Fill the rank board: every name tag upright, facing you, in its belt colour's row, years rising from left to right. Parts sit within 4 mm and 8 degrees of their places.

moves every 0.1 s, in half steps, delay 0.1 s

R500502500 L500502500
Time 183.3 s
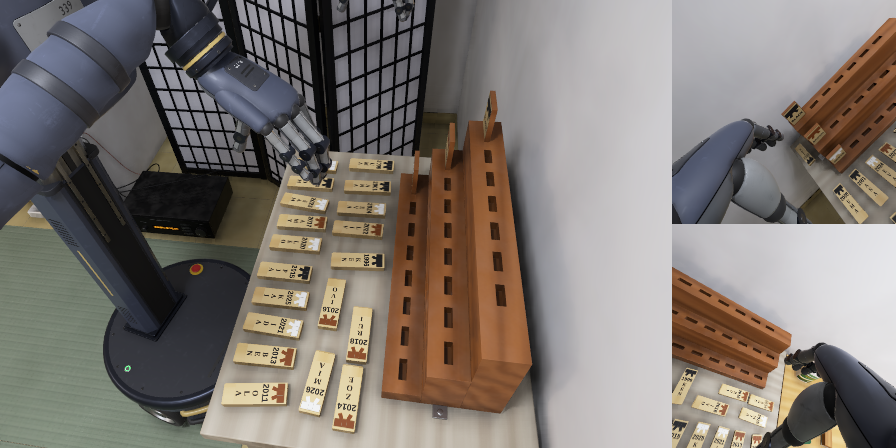C549 R478597358500600500593500464096t515488623i521606624m504606625r487607622l472604602e408575306 L512598456500600500407500536096t515512623i521394624m504394625r487393622l472396602e461591529

hold
Ri501500500r500489501l500498501
Ri502500500m501500500r500458494l502476507
Rm502500500r502436467l506446496
Rm502500500r503448447l507439468
Ri501500500r502476456l504462454
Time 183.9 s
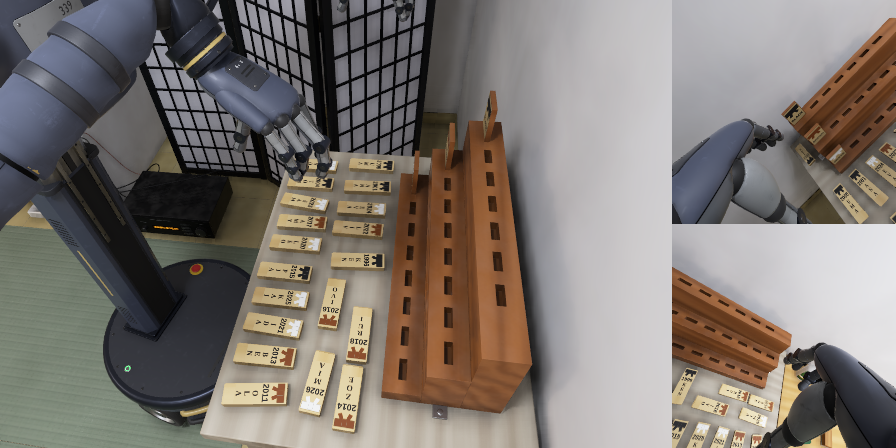C549 R478597358500600500593500464096t515488623i523606624m506606625r489543591l477551598e408575306 L512598456500600500407500536096t515512623i521394624m504394625r487393622l472396602e461591529

Rl502488463
Rl500500483
Rr500501495l501500494
Rr500501496
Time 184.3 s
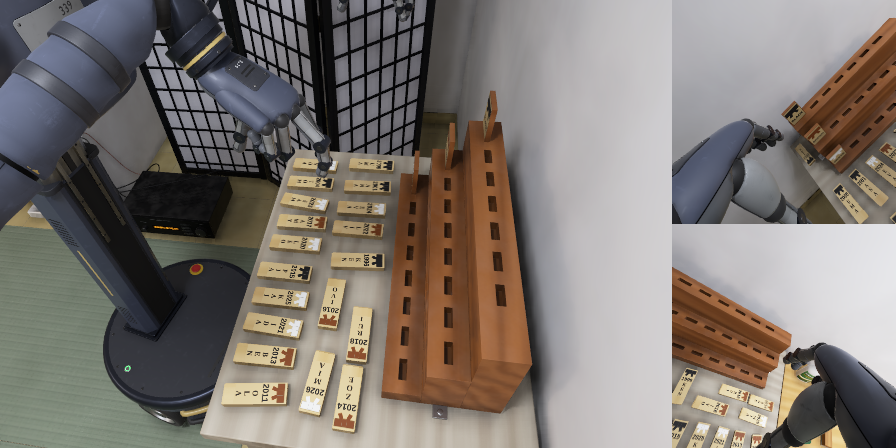C549 R479597358500600500593500464096t515488623i524605624m506606625r490539570l478539561e408575306 L512598456500600500407500536096t515512623i521394624m504394625r487393622l472396602e461591529

Li501500500r500511501l500502501
Li502500500m501500500r500542494l502524507
Lm502500500r502564467l506554496
Li502500500r503552448l507561468
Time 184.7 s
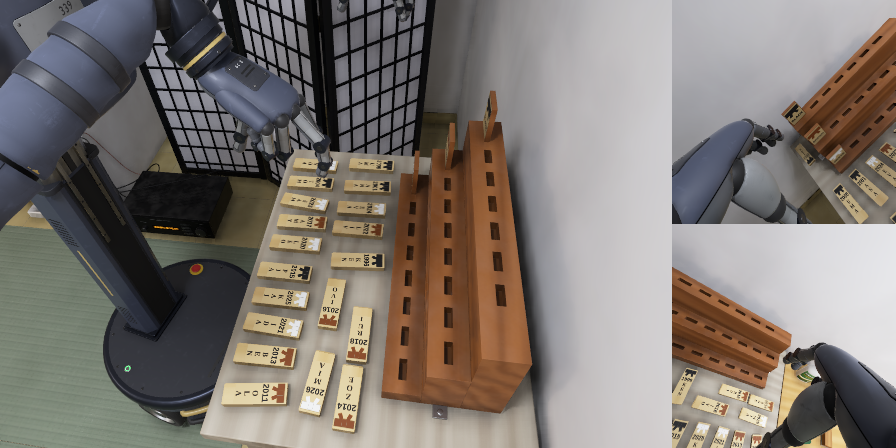C549 R479597358500600500593500464096t515488623i524605624m506606625r490540567l479539559e408575306 L512598456500600500407500536096t515512623i522395624m504394625r487422620l473410608e461591529

Lr502524456l504538454
Ll502512463
Lr500500495l500500483
Lr500499495l501500495
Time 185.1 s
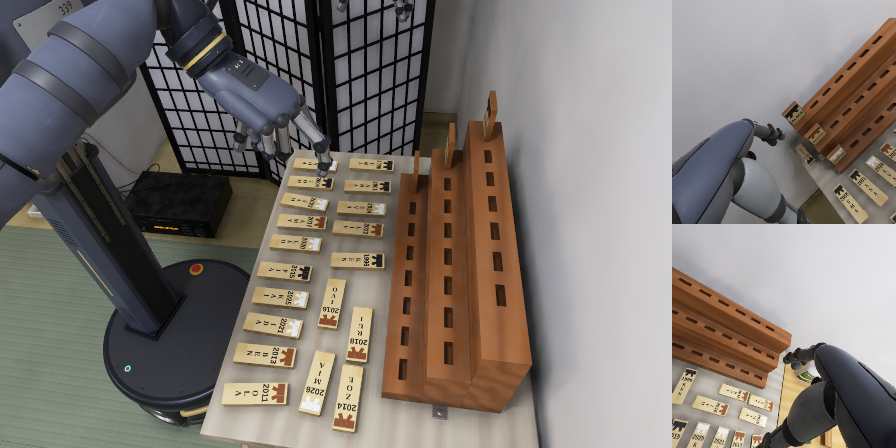C549 R478597358500600500593500464096t515488623i524605624m506606625r490540567l479539559e408575306 L512598456500600500407500536096t515512623i524395624m506394625r490460571l478461563e461591529

Lr500499496 B505500500
Ll500500499 B518500500
Lr500500499l500500499 B532500500
B539500500
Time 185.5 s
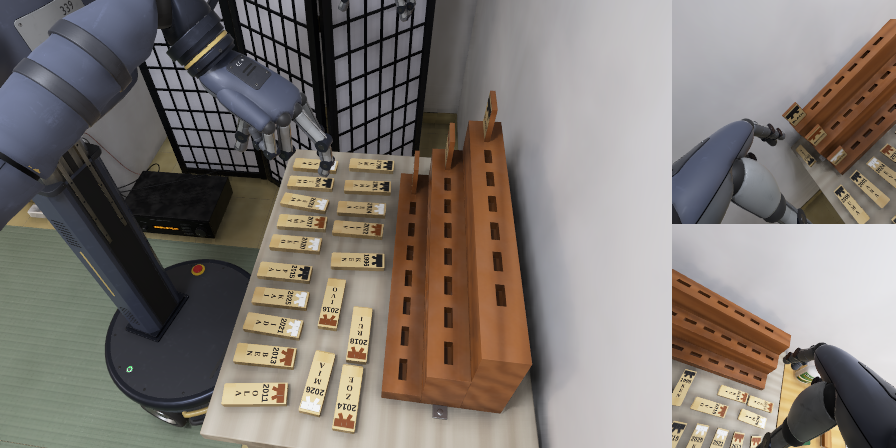C549 R482596357501600500593499464096t515488623i524605624m506606625r490540567l479539559e415575303 L515597455501600500407501536096t515512623i524395624m506394625r490460567l479461560e468591526

B538500500
B529500500
hold
hold
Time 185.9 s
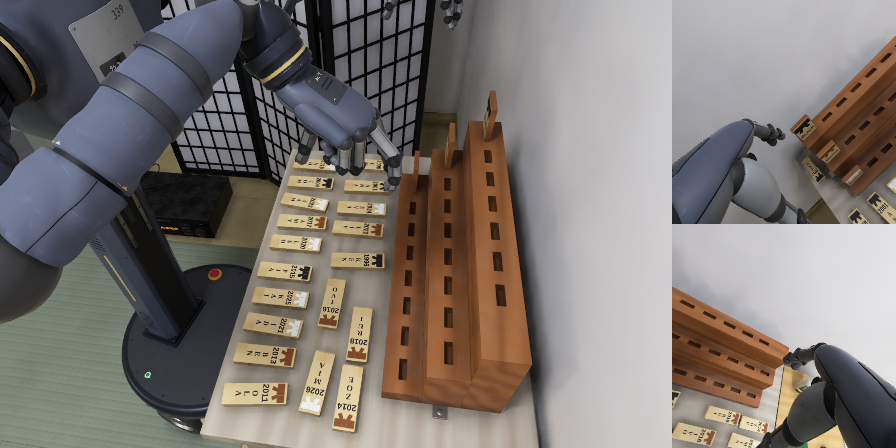C549 R503599352498600500593502465096t515488623i524605624m506606625r490540567l479539559e424575297 L537601450498600500407498536096t515512623i524395624m506394625r490460566l479461560e479591522

hold
hold
hold
hold
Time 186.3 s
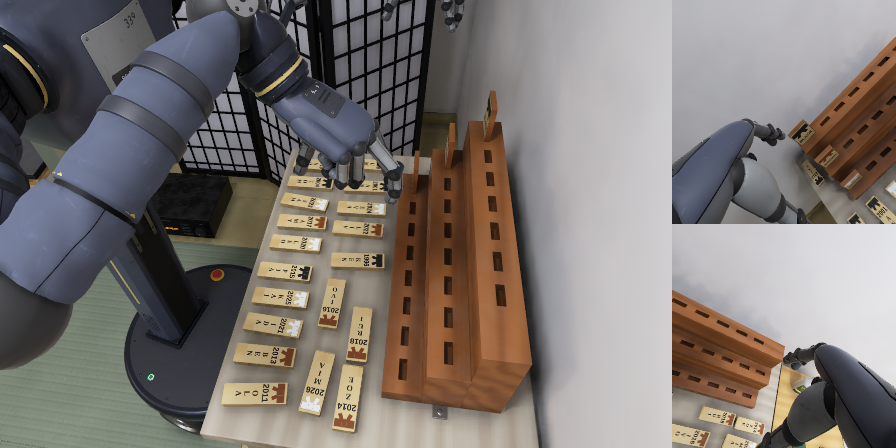C549 R496597350501600500593499464096t515488623i524605624m506606625r490540567l479539559e424574297 L530598448501600501407500536096t515512623i524395624m506394625r490460566l479461560e476590526

hold
L528508472
hold
hold
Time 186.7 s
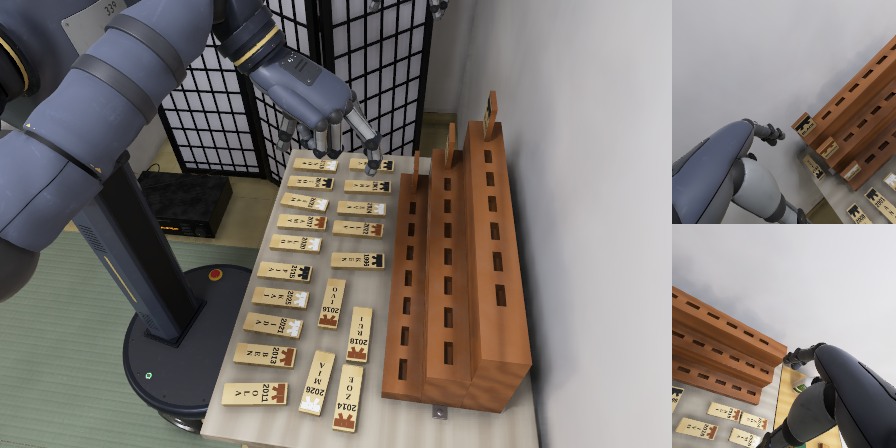C549 R496597353500600499593500464096t515488623i524605624m506606625r490540567l479539559e423575297 L530598451500600499407500536096t515512623i524395624m506394625r490460566l479461560e479591521

L486506500500506498500t500496501i500507501m500504500 B500500500
L470516512498512498500t500488501i500515501m500512500
L462538511498522500500t500489501i500514501m500512500
L460560499500532500500t500487500i500511500m500512500
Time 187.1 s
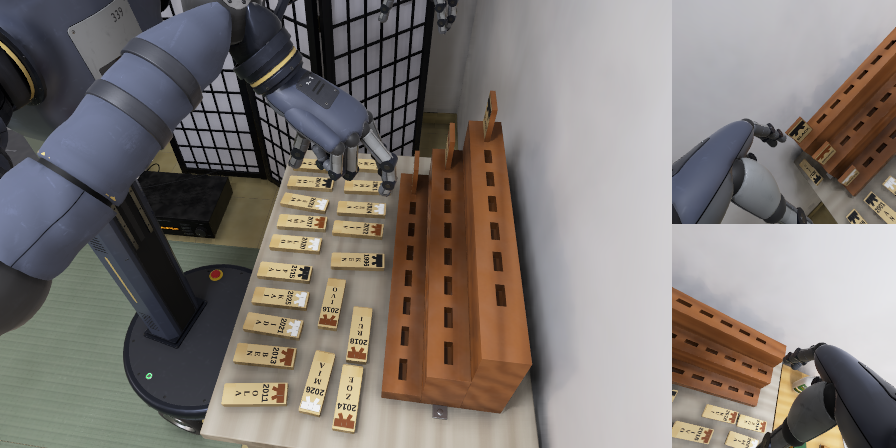C549 R496597352500600500593500464096t515488623i524605624m506606625r490540567l479539559e423575297 L528601450500600500409500542086t515504624i524406626m506402625r490460566l479461560e476592525

L456578486500536500500t500488500i500511500m500512500
R502508488 L446582484500536500500t500487500i500511500m500512500
R495502495500500500500 L437582489500534500500t500487500i500510500m500512500
R490498501 L432580495498534500500t500496500i500505500m500505500
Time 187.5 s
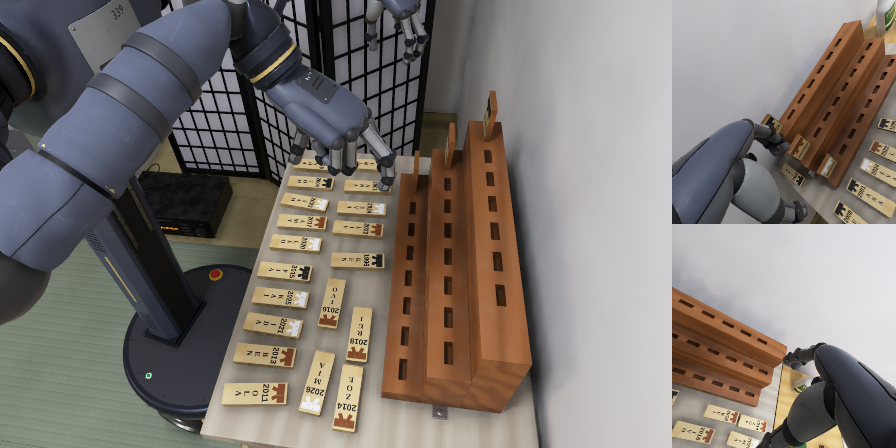C549 R497598351499600500593500464096t515488623i524605624m506606625r490540567l479539559e423575297 L516621448500600500426500567054t515488624i524421626m506418625r490460566l479461560e465593535

L434582497498536502500t500497500i500503500m500505500
L438586496500536502500t500502500m501500500
L440588494500536500500t500494499i500504499m500504499r500500499
L441586492500536500500t500498500i500501500m500502500r500500499
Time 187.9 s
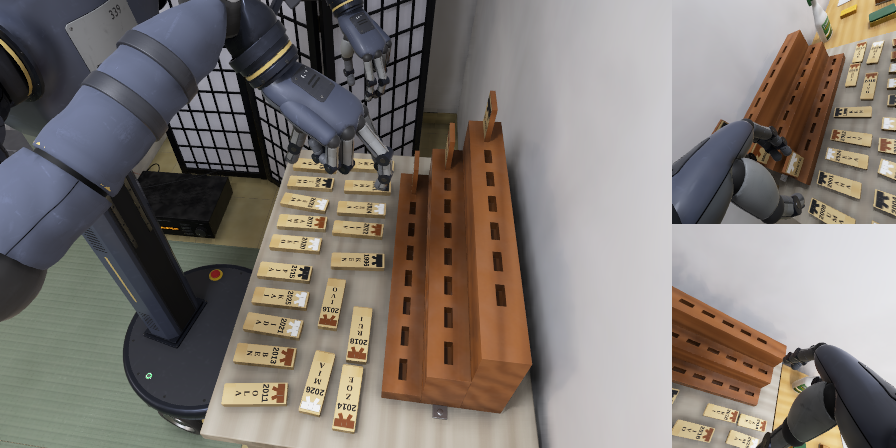C549 R496597352500600499593500464096t515488623i524605624m506606625r490540567l479539559e423575297 L504637448500600499444500583049t515486624i524424626m506421625r490460566l479461560e457590541

L439584492500536500500t500493499i500503499m500504499
L438586494498536500500t500500501i500498500m500500501r500500501
L442588494498534500500
L446590495500534502500
